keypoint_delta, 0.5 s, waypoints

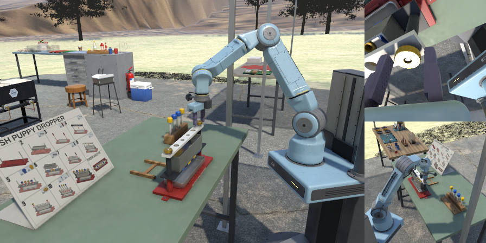R 79 407 1179, 0 100 0, 65 0 76, 43. Camera 596, -1 33 94, 100 2 0

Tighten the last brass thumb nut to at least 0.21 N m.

R491500505527501485473501512
